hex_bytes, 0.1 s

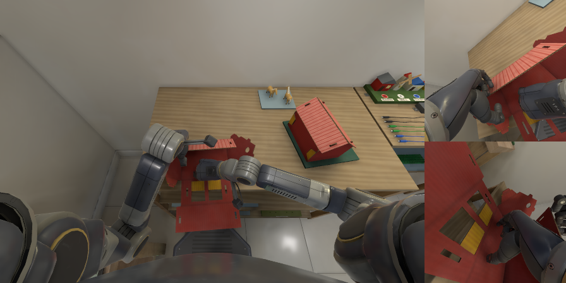R -24 646 257, -6 90 44, -100 -3 -8, 51, tips 6 2 124, 11 93 126, 6 43 73, -10 41 64, -22 39 59. L -95 522 277, 1 99 -11, 7 -11 -99, 27, tips 16 -17 107, 17 -74 107, 6 -44 75, -10 -40 66, -22 -39 60. Base. Head 0 58. Camera 1510, 0 85 53, 100 0 0

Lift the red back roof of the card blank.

8008008008008008006DB80080080080080080080080080080080080080080080080087785E800800800B52800800800800800800800800800800800800800800800800800800800800
